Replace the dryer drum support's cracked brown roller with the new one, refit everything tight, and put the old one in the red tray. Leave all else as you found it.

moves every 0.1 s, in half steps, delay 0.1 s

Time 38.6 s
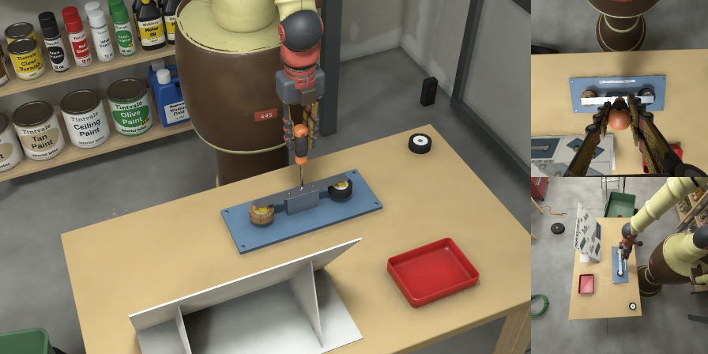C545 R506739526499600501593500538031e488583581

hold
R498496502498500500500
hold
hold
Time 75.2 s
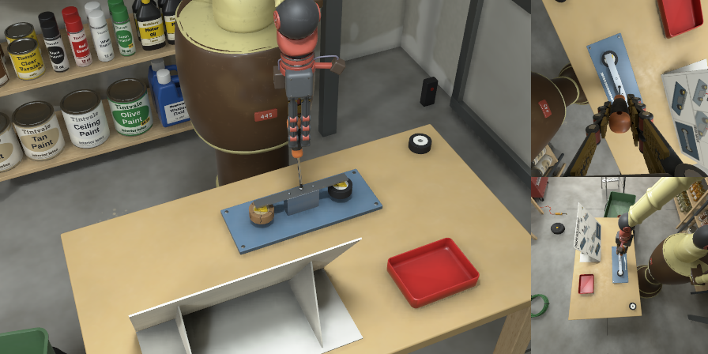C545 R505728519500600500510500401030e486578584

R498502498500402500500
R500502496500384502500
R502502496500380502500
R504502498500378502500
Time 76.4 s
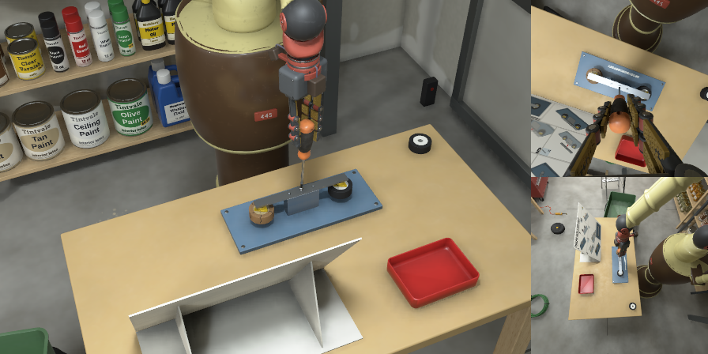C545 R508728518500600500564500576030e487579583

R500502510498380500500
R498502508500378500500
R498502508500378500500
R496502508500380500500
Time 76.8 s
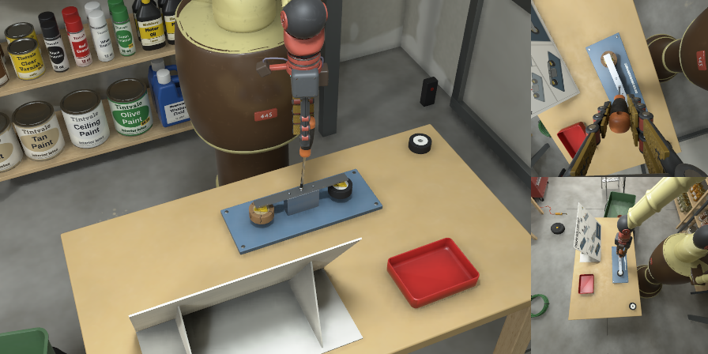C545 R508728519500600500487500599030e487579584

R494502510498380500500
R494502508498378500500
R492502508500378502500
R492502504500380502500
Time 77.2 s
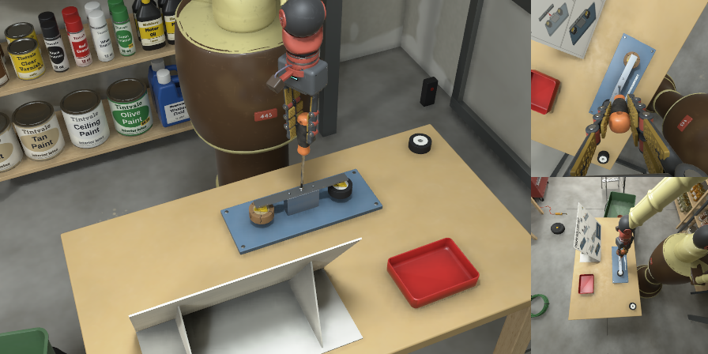C545 R508728521500600500418500557030e487578585

R492502504500388500500
R492502504500426500500
R496502504500468500500
R498502502500492500500
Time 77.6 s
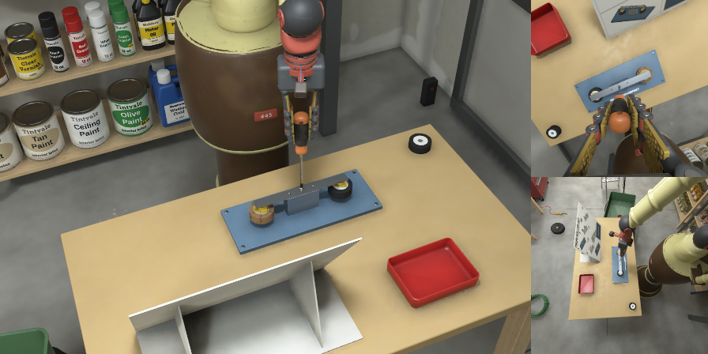C545 R507728521500600500400500497030e486578585

R498502502
hold
R496498504500506500500
R498490504500520498500
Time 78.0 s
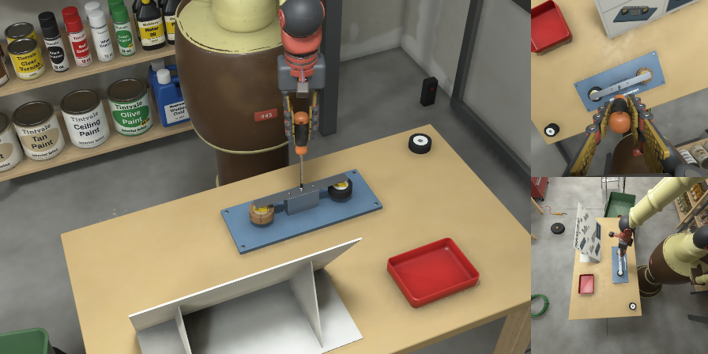C545 R507728521500600500400500496030e486578585

R500486502500548498500
R502486500500584500500
R502492500500608500500
R504496498500616498500
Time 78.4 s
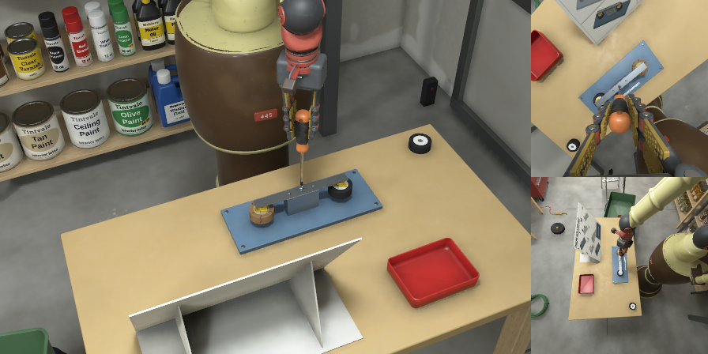C545 R507727521500600500407500538030e486577586

R502498496500618498500
R500498496500620498500
R500496496500620498500
R498496494500618498500
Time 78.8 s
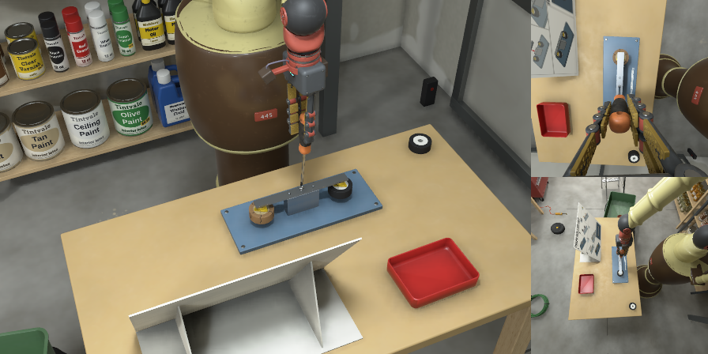C545 R508727520500600500465500594030e487578585

R496496494502618500500
R496498496502618500500
R494498496500620498500
R494496496500620498500
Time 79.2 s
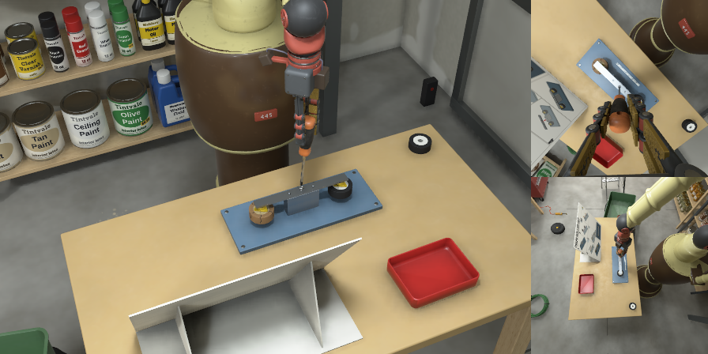C545 R508727518500600501546500589030e487578584

R492496498500618498500
R490496500500618500500
R490498500500618500500
R490496500500620498500
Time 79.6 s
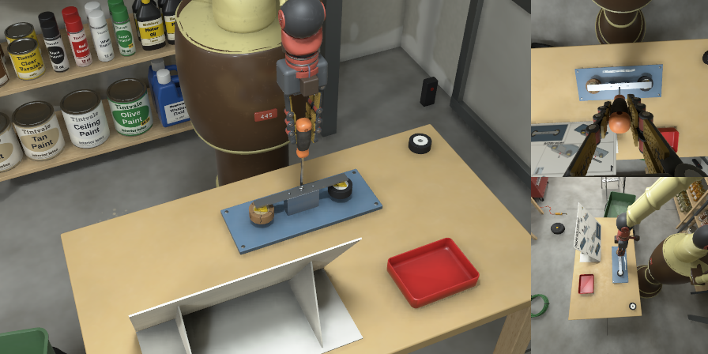C545 R507727518500600500597500526030e486578584

R490496502500620498500
R490496504500620498500
R492496506500618500500
R494496508500618500500
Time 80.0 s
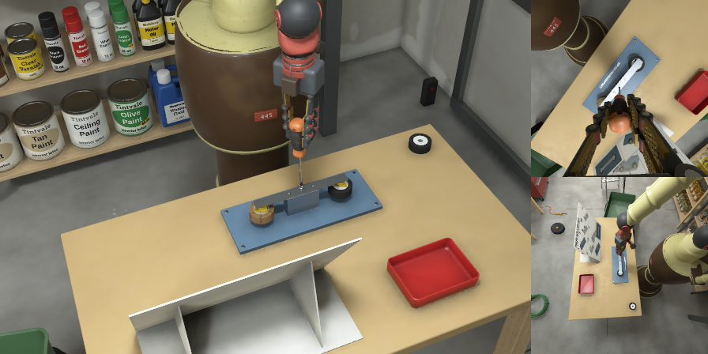C545 R506727518500600500584500445030e486578584

R496498508500618500500
R496498508500620498500
R496500506500594498500
R496504504500550498500
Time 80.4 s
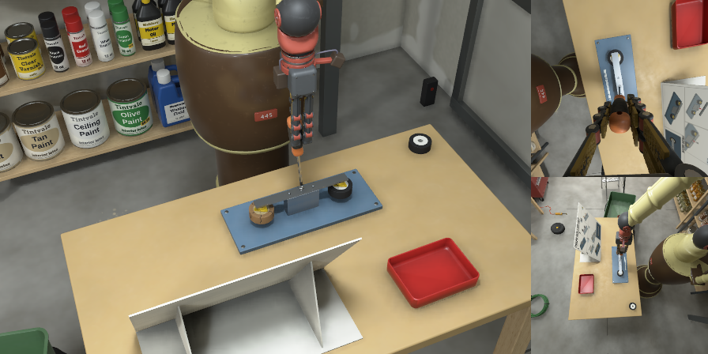C545 R505727519500600500517500401030e486578585

R496508502500508500500
R498506500500482500500
R498502498500452500500
R500502498500416500500
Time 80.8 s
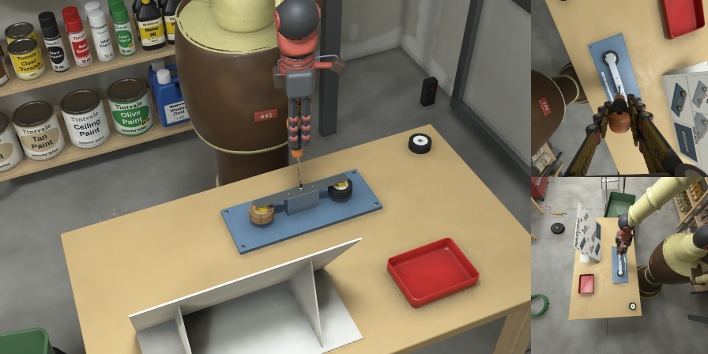C545 R505728519500600500513500401030e486578584

R500502498500390500500
R502502498500380500500
R502502498500380500500
R502502500500380500500
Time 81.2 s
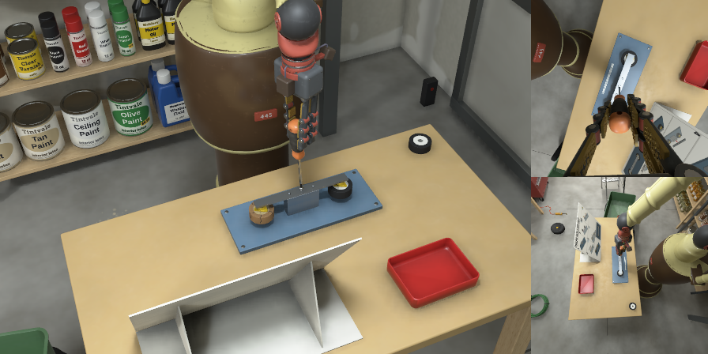C545 R506728518500600500577500436030e486579583

R504502500500380500500
R504502502500378500500
R504502504500378500500
R504502506500380500500
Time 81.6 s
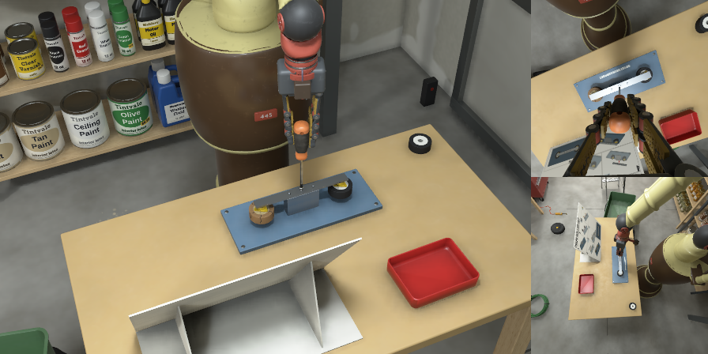C545 R507728517500600500599500514030e487579583

R504502506500380500500
R502502508500380500500
R502502508500378500500
R500502510500378500500
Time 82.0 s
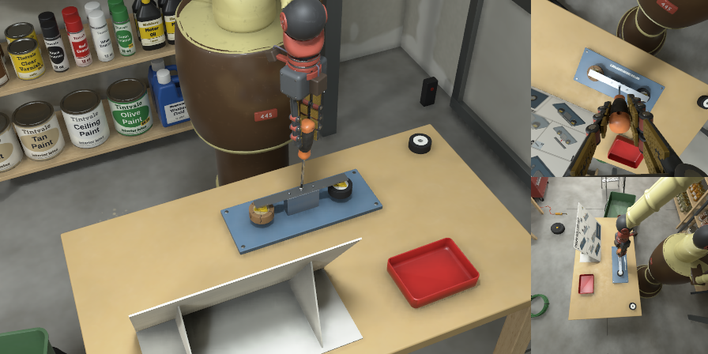C545 R508728518500600500557500582030e487579583

R498502510500380500500
R498502510500380500500
R496502510500380502500
R496502510500378502500
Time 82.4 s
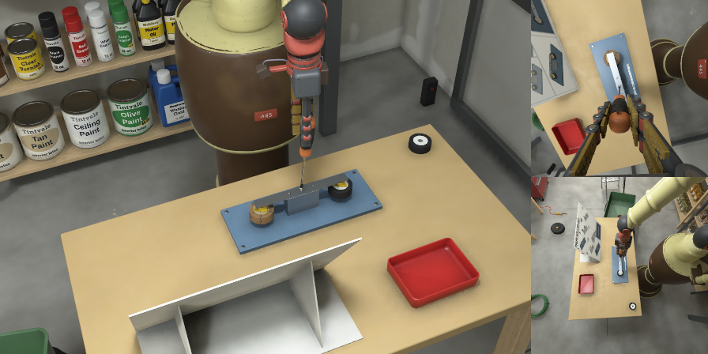C545 R508728519500600500477500597030e487579584

R494502508500378500500
R492500508500378500500
R490500506500380500500
R490500506500380500500
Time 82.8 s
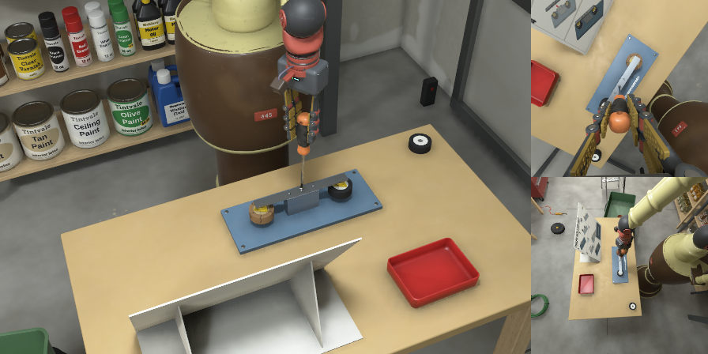C545 R508728521500600500412500548030e487578585

R492500504500404500500
R496500504500448500500
hold
hold
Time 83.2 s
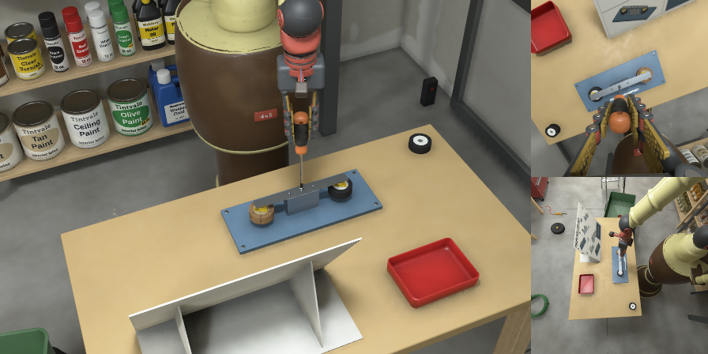C545 R507728521500600500400500497030e486578585

hold
R498494502500512500500
R498486502500524500500
R492476500500524500500
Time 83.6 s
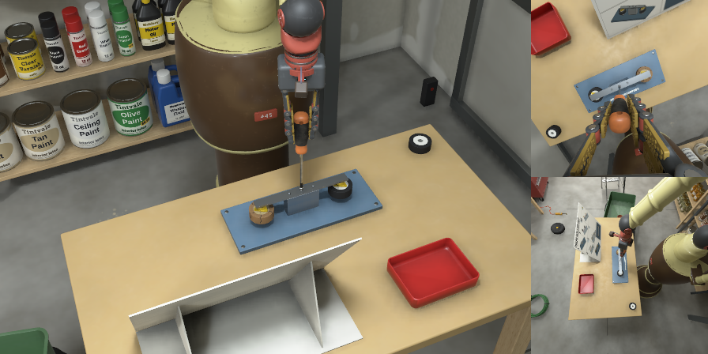C545 R507728521500600500400500502030e486578585

R482472499500522498500
R464474493500540498500
R448480490500564500500
R438488486500584500500
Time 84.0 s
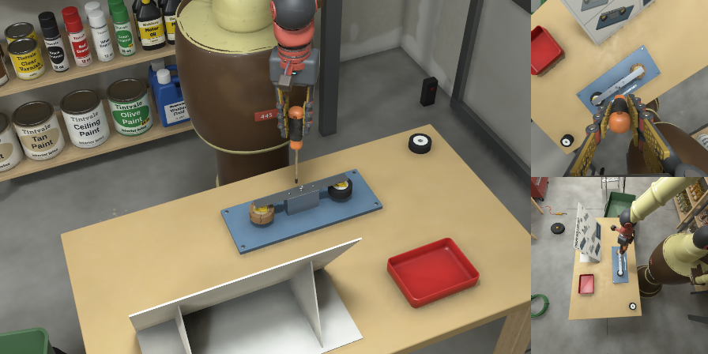C545 R503723520501600500403501526030e484576588

R437494484500594500500
R437498484500598500500
R439498484500598502500
R440498486500598502500
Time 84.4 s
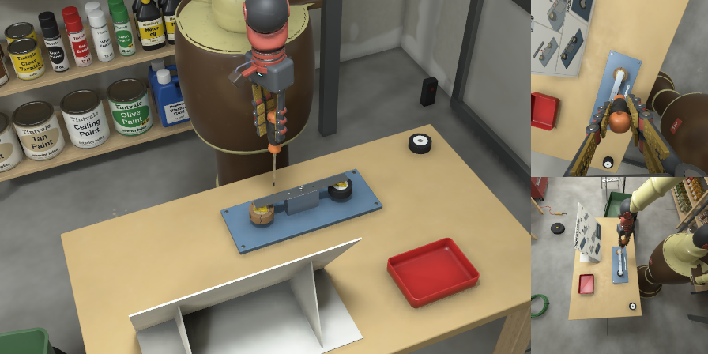C545 R490723516501600500439500580030e480576587

R440498486500598502500
R440498486500598500500
R439498484500598500500
R442498486500598500500
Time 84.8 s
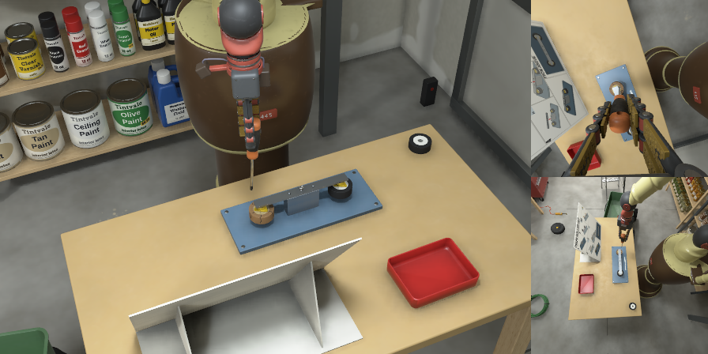C545 R479723513501600500504500600030e476577585

R442500486500600500500
R442500486500600500500
R440498486500598502500
R440498488500598502500
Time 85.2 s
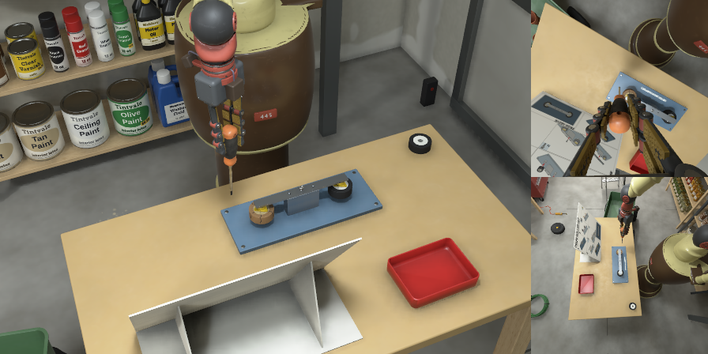C545 R467724509501600500568499574030e472578582

R442498488500598502500
R444500486500600500500
R442500486500600500500
R442500486498598500500
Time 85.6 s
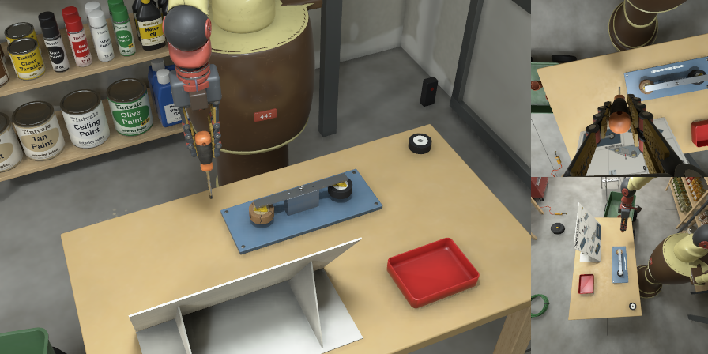C545 R455724505500600501599499513030e467579579

R442498488498598500500
R444496488500598500500
R444498486500598500500
R444498486502598502500
